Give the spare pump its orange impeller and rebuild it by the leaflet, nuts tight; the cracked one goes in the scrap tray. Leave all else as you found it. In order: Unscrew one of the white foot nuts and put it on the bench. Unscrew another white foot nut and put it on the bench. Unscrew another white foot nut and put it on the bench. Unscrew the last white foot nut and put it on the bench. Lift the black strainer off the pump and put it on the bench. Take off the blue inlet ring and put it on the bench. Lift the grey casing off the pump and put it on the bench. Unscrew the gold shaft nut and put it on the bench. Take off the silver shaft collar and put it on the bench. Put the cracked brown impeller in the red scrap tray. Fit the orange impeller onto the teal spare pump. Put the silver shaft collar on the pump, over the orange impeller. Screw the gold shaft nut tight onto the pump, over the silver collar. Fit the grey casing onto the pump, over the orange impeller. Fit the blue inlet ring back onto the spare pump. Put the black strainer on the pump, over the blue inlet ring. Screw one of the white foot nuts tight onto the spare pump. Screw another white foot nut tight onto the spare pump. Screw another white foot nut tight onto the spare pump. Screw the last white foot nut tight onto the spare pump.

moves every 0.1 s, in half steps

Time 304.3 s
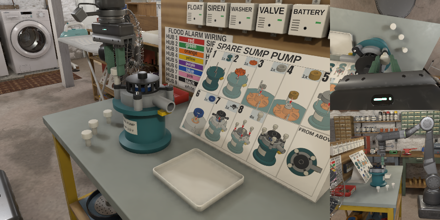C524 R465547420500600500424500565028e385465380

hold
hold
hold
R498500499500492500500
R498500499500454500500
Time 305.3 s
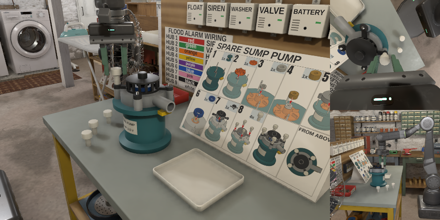C524 R465547420500600500403500477036e385464380

R500500500500390500500
R498500499500388500500
R498500499500388500500
R498498499500390500500
R500498500500390500500
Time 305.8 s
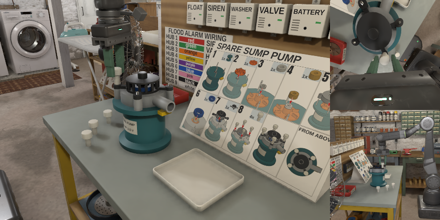C524 R465547420500600500470500405036e384464380

R500500500500390500500
R498500499500390500500
R498500499500390500500
R498498499500390500500
R500498500500390500500
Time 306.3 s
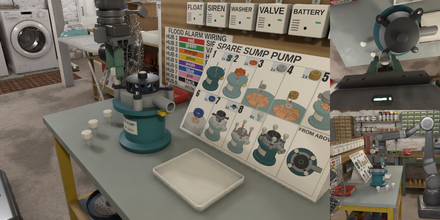C524 R465547420500600500567500426036e385464380

R498500499498390499500
R498500499498390499500
R498498499500390500500
R500498500500390500500
R500500500500390500500
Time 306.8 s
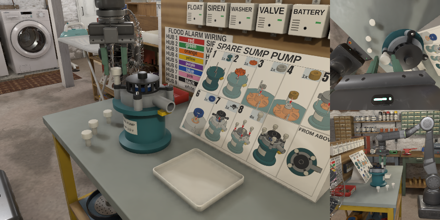C524 R465547420500600500598500519036e385464380

R498500499500388500500
R498500499500388500500
R498500499500390500500
R500500500500390500500
R500498500500390500500
